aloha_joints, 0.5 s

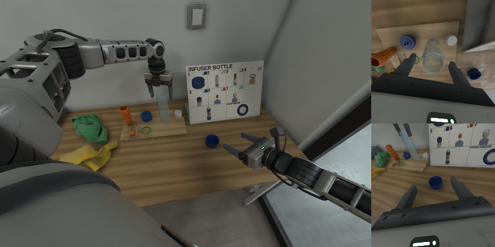R joints 61 38 -95 102 -151 9 -145, 463 27 938, 41 81 -41, 90 -45 0, 85. L joints 91 54 -103 66 95 -79 32, 520 415 972, 0 0 -100, 34 -94 0, 82. Torso joints 482. Base. Head 30 47. Camera 109 40 1355, 59 34 -73, 50 -86 0
[1.581, 0.946, -1.790, 1.158, 1.663, -1.385, 0.552, 0.75, 1.070, 0.670, -1.661, 1.786, -2.641, 0.164, -2.525, 0.77, 0.482, 0.000, 0.000, 0.000, 0.527, 0.817]

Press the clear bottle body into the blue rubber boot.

[1.504, 0.929, -1.787, 1.125, 1.652, -1.313, 0.538, 0.75, 1.071, 0.670, -1.661, 1.786, -2.640, 0.164, -2.525, 0.77, 0.482, 0.000, 0.000, 0.000, 0.526, 0.817]
